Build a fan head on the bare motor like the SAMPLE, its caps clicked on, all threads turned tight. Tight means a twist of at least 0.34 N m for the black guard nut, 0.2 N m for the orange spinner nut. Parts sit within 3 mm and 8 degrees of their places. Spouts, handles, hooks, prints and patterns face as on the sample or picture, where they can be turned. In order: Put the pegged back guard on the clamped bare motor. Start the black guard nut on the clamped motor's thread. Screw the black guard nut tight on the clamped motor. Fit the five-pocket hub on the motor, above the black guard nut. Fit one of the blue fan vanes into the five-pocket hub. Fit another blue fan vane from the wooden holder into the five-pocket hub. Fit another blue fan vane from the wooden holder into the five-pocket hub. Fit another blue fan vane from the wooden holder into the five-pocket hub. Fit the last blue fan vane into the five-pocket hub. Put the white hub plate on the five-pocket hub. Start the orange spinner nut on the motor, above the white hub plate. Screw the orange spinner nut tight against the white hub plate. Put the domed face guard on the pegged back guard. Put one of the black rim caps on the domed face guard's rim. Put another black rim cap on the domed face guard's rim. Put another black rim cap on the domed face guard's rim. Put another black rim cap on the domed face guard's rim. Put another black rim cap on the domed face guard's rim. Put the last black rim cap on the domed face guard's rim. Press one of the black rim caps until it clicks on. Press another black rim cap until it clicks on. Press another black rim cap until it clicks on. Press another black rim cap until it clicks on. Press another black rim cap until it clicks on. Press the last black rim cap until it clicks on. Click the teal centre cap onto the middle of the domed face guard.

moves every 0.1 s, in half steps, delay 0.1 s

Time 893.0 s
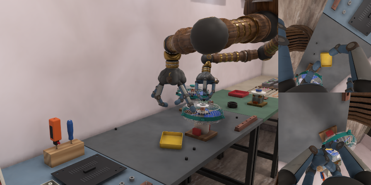C513 R603616679488586451477449417000t500520647i515500679m500477611r485501679e715545723 L535590550501600500416501446044t500532663i646500657m500468663r354500657e550507448

R493498481e483506498
R501498495498498501500e492504498
hold
hold
hold
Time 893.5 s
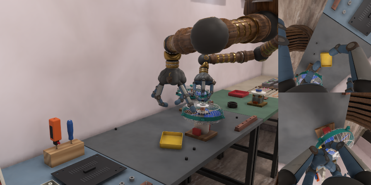C513 R600615673490585448484447417000t500520647i515500679m500477611r485501679e710546723 L535590550501600500416501446044t500532663i646500657m500468663r354500657e550507447

hold
R503500501
R504500502
R504500502
hold
hold
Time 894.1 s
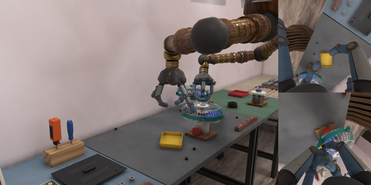C513 R600616673490585448483447417000t500520647i515500679m500477611r485501679e711546723 L535590550501600500416501446044t500532663i646500657m500468663r354500657e550507447

hold
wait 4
L504498502
hold
hold
hold
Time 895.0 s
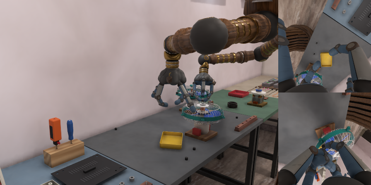C513 R600616673490585448483447417000t500520647i515500679m500477611r485501679e711546723 L535590550501600500416501446044t500532663i646500657m500468663r354500657e549507448

R503510501 L503498498
R503520501
R503522501
R503520501
R503518501 L503498501
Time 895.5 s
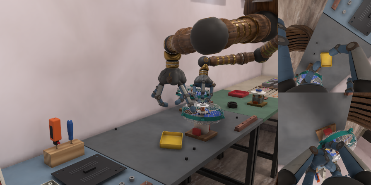C513 R600620673490585448483447417000t500520646i515500679m500477611r485501679e710549722 L535590550501600500416501446044t500532663i646500657m500468663r354500657e550507448

R503516501
hold
R503502498
hold
hold
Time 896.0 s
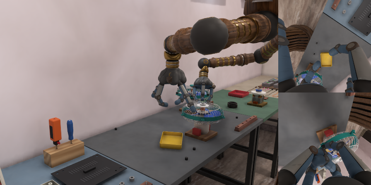C513 R600622674490585448484447417000t500520647i515501678m500477611r485502679e711550722 L535590550501600500416501446044t500532663i646500657m500468663r354500657e549507448

Rt500511486i508500501r492500501
Rt500511486
Rt500510485i508500500r492500500
Rt500510485i508500500r492499500
Ri504500500r496499500
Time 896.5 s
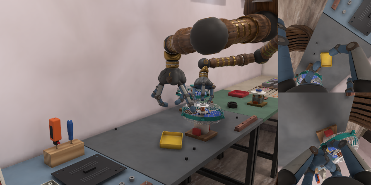C513 R600623673490585448483447417000t500520646i523501679m500477611r477501679e711550721 L535590550501600500416501446044t500532663i646500657m500468663r354500657e549507448

Rt500511485i502499500r498499500
Ri499499500r501499500
Rt500511485
Rt500511486
Rt500511486
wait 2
R508488509502502499500
R518478522503504498500
R543476542506510494500t500511484e535468512
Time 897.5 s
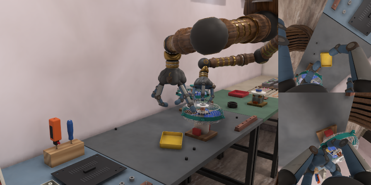C513 R601621675490586449482448416000t500520647i525500679m500477611r475500679e712548722 L535590550501600500416501446044t500532663i646500657m500468663r354500657e549507448

R568484557510518489500e557462510
R588502562514522485500e572466504
R600520560518526483500t500511485e578470498
R603532558519528484500t500511486e581474492
R601538554519526484500
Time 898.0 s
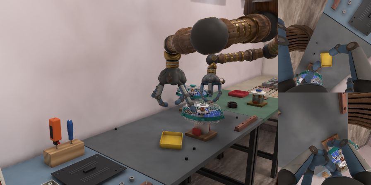C513 R619621689491591460463460416000t500520647i525500679m500477610r475500679e728541723 L535590550501600500416501446044t500532663i646500657m500468663r354500657e550507448

R601540554519526484500
R602540551520526486500
R602540551521526488500
R602540551521528488500t500511484e568480474
R600542552522528490500e565486469
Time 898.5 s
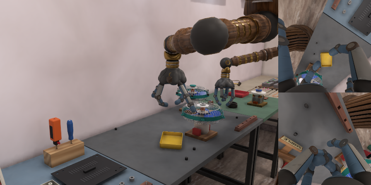C513 R647632704495598479439480424000t500520647i525500679m500477611r475500679e751537716 L535590550501600500416501446044t500532663i646500657m500468663r354500657e549507448

R597544550522526490500e563496465
R591548544519524493500t500511485e557504462
R579548540518522494500t500511486
R556540528513516495500
R529530513508508498500
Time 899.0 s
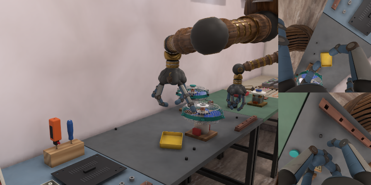C513 R672645718499600497421498439000t500520648i525500679m500477610r475500679e768536706 L535590550501600500416501446044t500532663i646500657m500468663r354500657e549507448

R510516506
hold
Rt500511484
hold
hold
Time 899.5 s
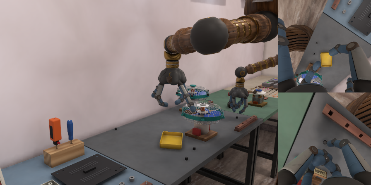C513 R676649720501600500419501442000t500520647i525500679m500477611r475500679e770537704 L535590550501600500416501446044t500532663i646500657m500468663r354500657e549507448

Rt500511485
R501500497t500511486
R501500497500502500500
R501498497
hold
hold
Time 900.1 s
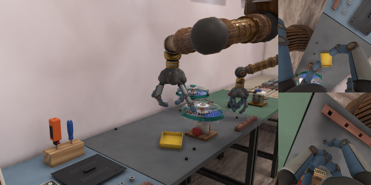C513 R676649720501600500418501443000t500520648i525500679m500477610r475500679e770538704 L535590550501600500416501446044t500532663i646500657m500468663r354500657e549507448

Rt500511484
Rt500511485
hold
hold
Rt500511485
Rt500511485
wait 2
Lt500503503i498500502m500497503r502500502
Rt500511485 Lt500520513i490500508m500480513r510500508
Rt500511485 Lt500541518i477500516m500452519r523500516
Lt500560513i470500518m500437513r530500518
Lt500555503i474500513m500445502r526500513
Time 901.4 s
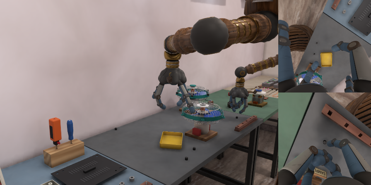C513 R676649720501600500418501443000t500520647i525500679m500477610r475500679e770538704 L535590550501600500416501446087t500553676i636500666m500447677r364500666e549507448

Rt500511485 Lt500535497m500467496
Rt500511485
Lt500505499
Lt500503499
R502502499 Lt500492500i496500500m500503500r504500500
